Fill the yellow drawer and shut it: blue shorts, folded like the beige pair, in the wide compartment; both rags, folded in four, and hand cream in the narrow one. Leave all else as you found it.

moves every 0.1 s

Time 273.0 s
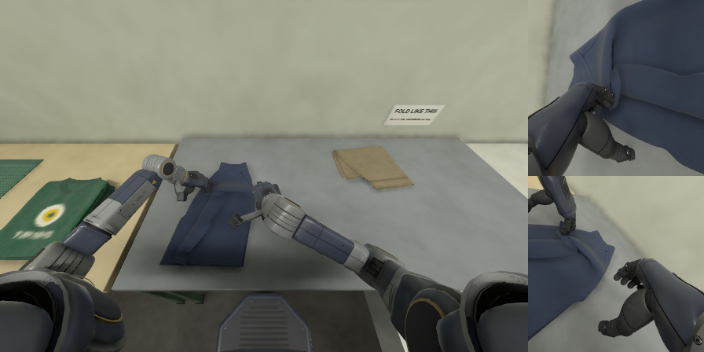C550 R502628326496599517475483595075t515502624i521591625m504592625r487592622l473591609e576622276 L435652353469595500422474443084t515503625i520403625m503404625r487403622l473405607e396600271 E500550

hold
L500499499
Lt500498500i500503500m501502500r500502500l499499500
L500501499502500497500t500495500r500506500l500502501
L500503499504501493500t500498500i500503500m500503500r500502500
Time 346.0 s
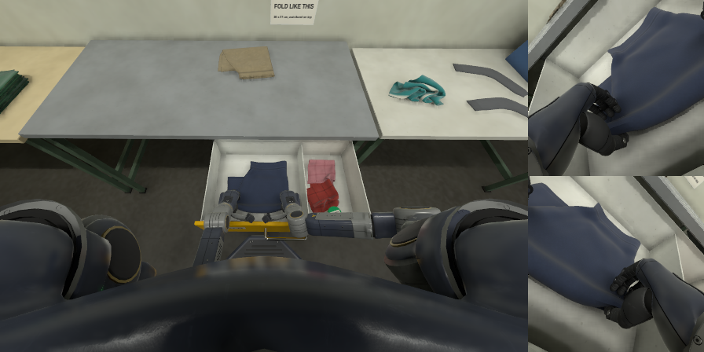C564 R527693308500600505495495600027t515526624i521567625m504568625r487564622l473566610e599611269 L473693309500600505492505400037t515479624i521428625m504427625r487426622l473425610e466616208 E500564

R500486498498500500500t500492500i500508500m500508500r500513500l500513500 L500486497499499500500i500497500m500497500l500497500
R500482498498500500500i500507500 L500482497498499500500
R500480497498500500500 L499480497497500500500
R500480497498500500500 L500481497
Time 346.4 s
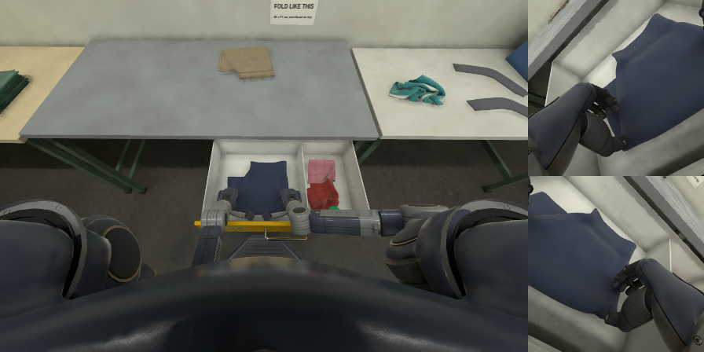C564 R527685307500600502495498600041t515519624i521575626m504575625r487576622l473577610e602609270 L472685308500600502492502400041t515481624i521425625m504425625r487424622l473422610e467615206 E500564

R500481497497499500500 L500481497498500499500
R500481497497500500500 L500481497497500500500
R499481498498500500500 L500480498
R499480499 L499480499498500500500
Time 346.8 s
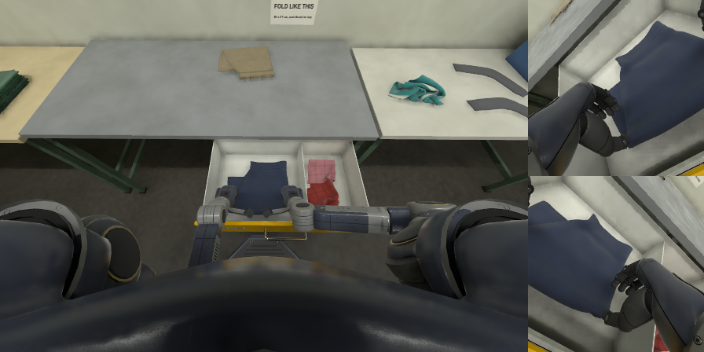C564 R527678306499600499494501600042t515519624i521575626m504575625r487576622l473577610e604606271 L473678307500600499492499400042t515481624i521425625m504425625r487424622l473422610e467614205 E500564

R500480499499500499500 L499481499
R500481499 L500481499
R499481499 L500481499
R499480499 L499481499
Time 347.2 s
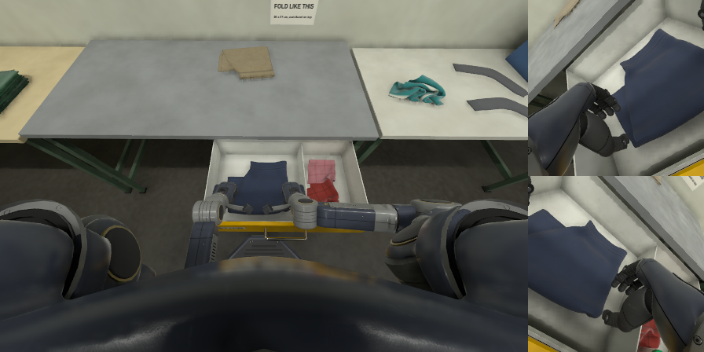C564 R527668306500600498494502600042t515519624i521575626m504575625r487576622l473577610e606605271 L473668307500600498492498400042t515481624i521425625m504425625r487424622l473422610e467614204 E500564

R500480499499500500500 L499480499499500500500
R500481499 L500481499
R499483500 L500482500
R499485500 L499484500e503501503
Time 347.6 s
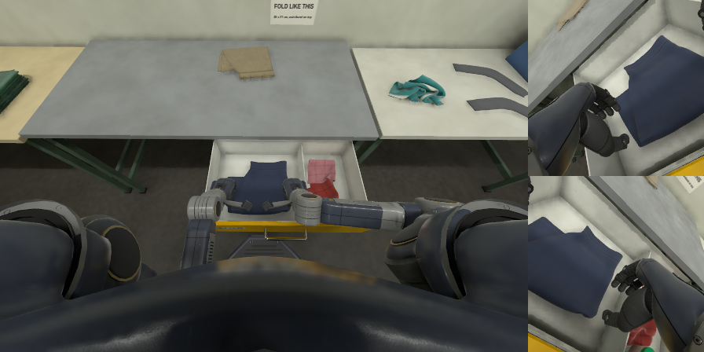C564 R527661306500600497494503600042t515519624i521575626m504575625r487576622l473577610e606604272 L473661307500600497492497400042t515481624i521425625m504425625r487424622l473422610e467614205 E500564

R499488499 L499488499
R500491499e501497504 L500492499
R500495499
hold
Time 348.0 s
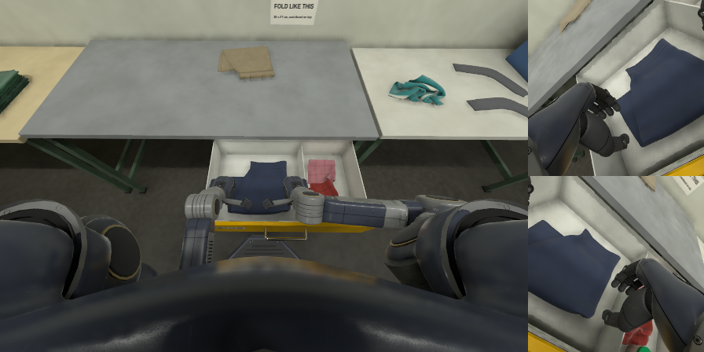C564 R527657306500600497494503600042t515519624i521575626m504575625r487576622l473577610e607603273 L473657307500600497492497400042t515481624i521425625m504425625r487424622l473422610e468614205 E500564

L499499499
hold
R501499500
R507497501
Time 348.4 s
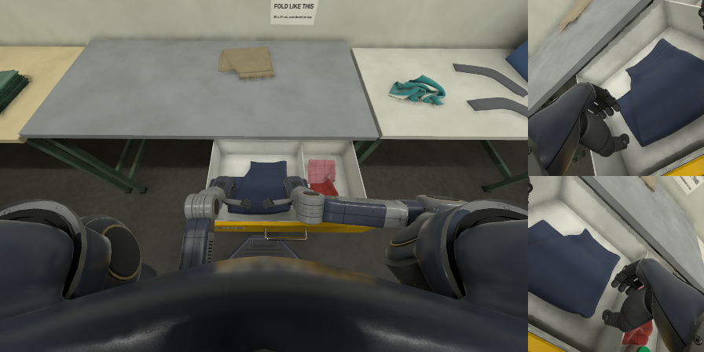C564 R527657306500600497494503600042t515519624i521575626m504575625r487576622l473577610e607603273 L473657307500600497492497400042t515481624i521425625m504425625r487424622l473422610e468614206 E500564

R514495502499499500500
R523494504
R529493506
R531492506500499500500 L500500499
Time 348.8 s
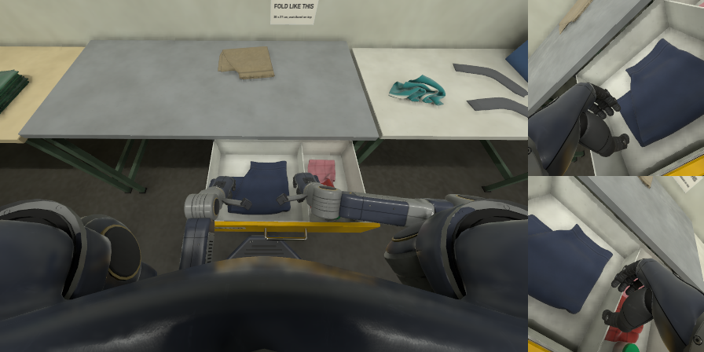C564 R538654309500600496493504600042t515519624i521575626m504575625r487576622l473577610e615594270 L473657307500600497492497400042t515481624i521425625m504425625r487424622l473422610e468614205 E500564

R532493505
R532495505499499500500
R531496505499499500500
R531497505499499500500e516465486
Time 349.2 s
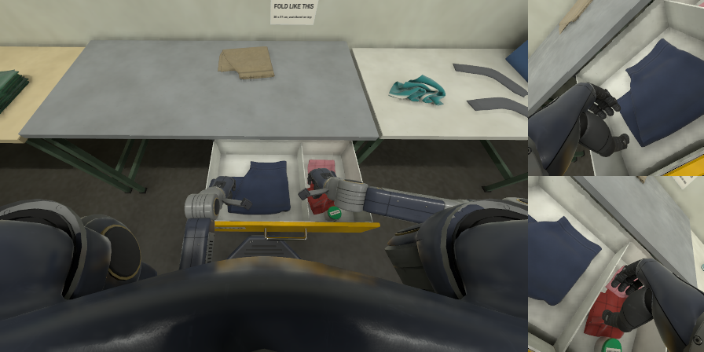C564 R552652311500600495491505599042t515519624i521575626m504575625r487576622l473577610e625580262 L473657307500600497492497400042t515481624i521425625m504425625r487424622l473422610e468614206 E500564

R531499504e513466487
R532500504
R532500504
R531501504499500500500
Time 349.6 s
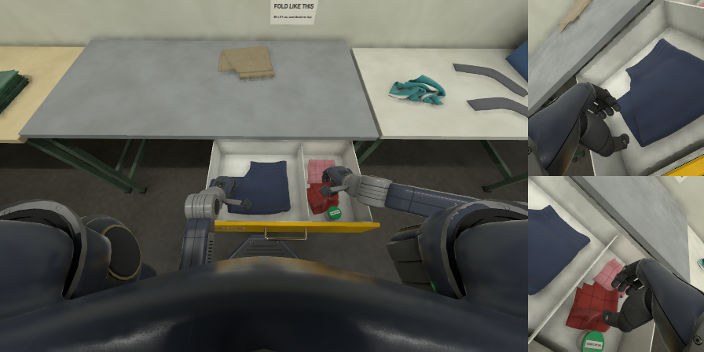C564 R566653313500600494491506599042t515519624i521575626m504575625r487576622l473577610e629566255 L473657307500600497492497400042t515481624i521425625m504425625r487424622l473422610e468614206 E500564

R531502504
R531503504499501499500
R531504503
R531506503
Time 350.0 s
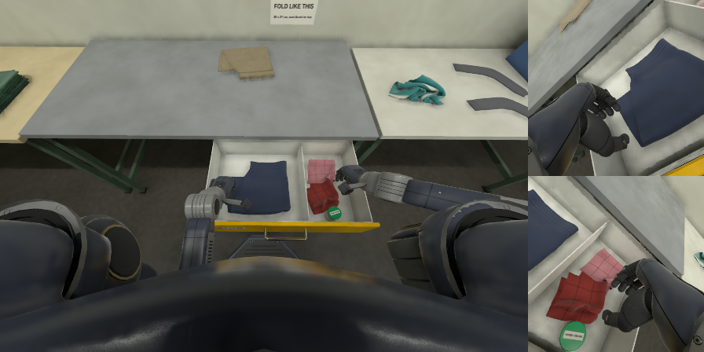C564 R580655315501600492492508599042t515519624i521575626m504575625r487576622l473577610e631557251 L473657307500600497492497400042t515481624i521425625m504425625r487424622l473422610e468614205 E500564

R531507503499500500500
R529506502e499484503
R525505502e499489502
R519505501500501500500e500493500
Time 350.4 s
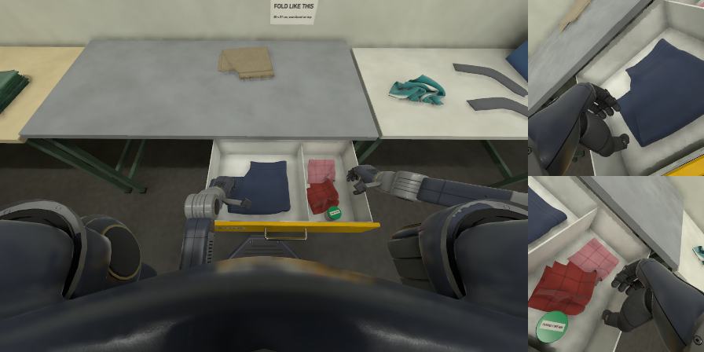C564 R592658316500600491492509599042t515519624i521575626m504575625r487576622l473577610e631551251 L472657307500600497492497400042t515481624i521425625m504425625r487424622l473422610e468614205 E500564

R513504501
hold
R501500499
R499499499
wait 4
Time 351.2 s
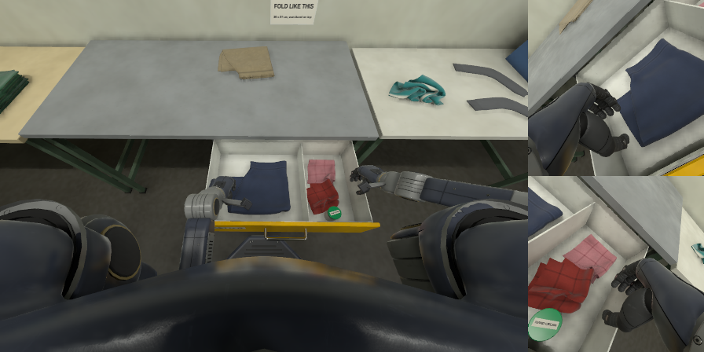C564 R595659316500600491493509599042t515519624i521575626m504575625r487576622l473577610e631550251 L472657307500600497492497400042t515481624i521425625m504425625r487424622l473422610e468614206 E500564

R498499499
hold
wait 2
Rt506502501i500505500m500501501
Rt532518497i501519499m500512502r500506501l499502499
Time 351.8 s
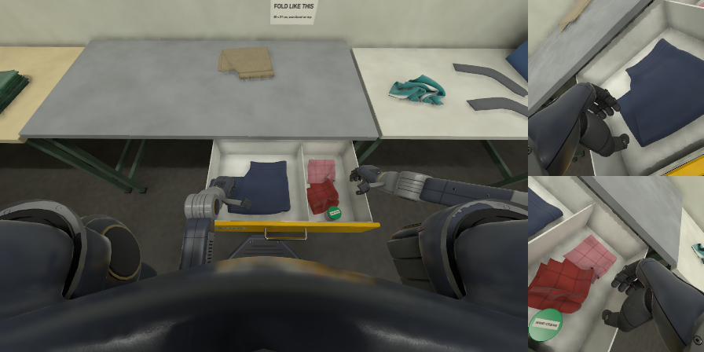C564 R594659316500600491493509599042t515519624i521575626m504575625r487576622l473577610e631550251 L472657307500600497492497400042t515481624i521425625m504425625r487424622l473422610e468614206 E500564

Rt550540484i503546489m500536502r499522501l497508499
Rt545558467i505554479m500565485r497543494l492527491
Rt515564456i504540479m500558479r496556479l490536483
Rt489550463i503523482m501532482r496544477l492530482
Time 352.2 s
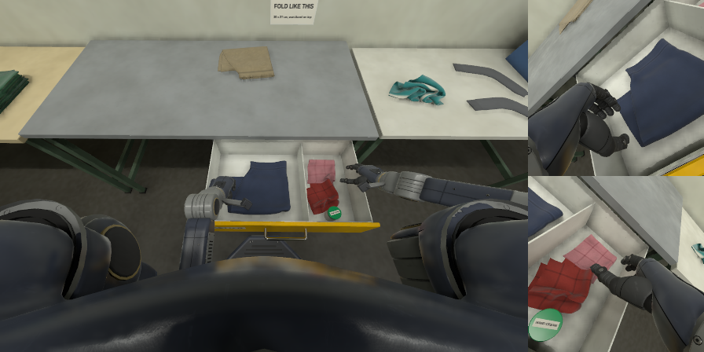C564 R594659316500600491493509599043t574577593i526632608m504638616r484620616l465603601e631550251 L472657307500600497492497400042t515481624i521425625m504425625r487424622l473422610e468614206 E500564

Rt486525482i501508492m501511491r499514492l496514490
Rt491507496i499498502m500504496r500502498l499506494
Rt498492507i493474520m499478513r501490507l500499500
Rt494478512i491440528m499430515r502447514l501480511
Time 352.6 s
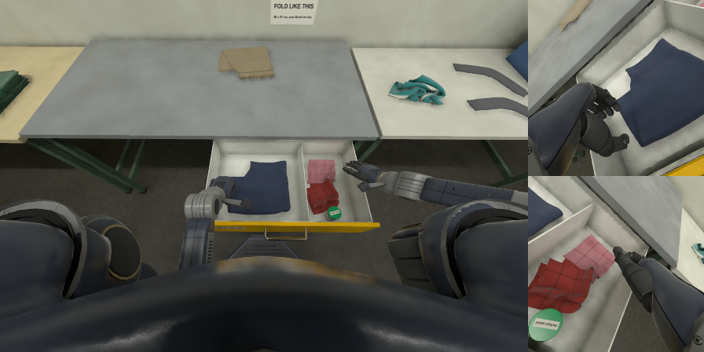C564 R594659316500600491493509599023t558600578i524633608m504644611r483636606l461618590e631550251 L472657307500600497492497400042t515481624i521425625m504425625r487424622l473422610e468614206 E500564

Rt484465511i493421518m501403482r506410490l510439508
Rt471457501i497438505m503426454r506419457l515425478
Rt472466493i500469497m502467458r505459451l512447458
Rt480477493i500491498m501494482
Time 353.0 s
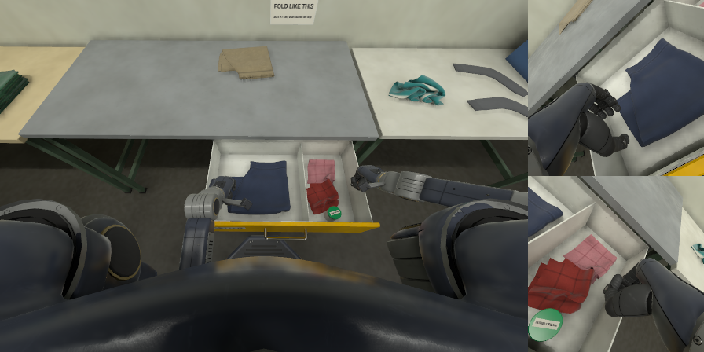C564 R594659316500600491493509599000t532556585i517554626m506545582r490541577l475540575e631550251 L472657307500600497492497400042t515481624i521425625m504425625r487424622l473422610e468614206 E500564

Rt490489497i500496499m500498493l503498488
Rt495498497i501496499m500500496r500500495l501500496
R496500500t499499498i501497499m500500497
R490499500t499499498
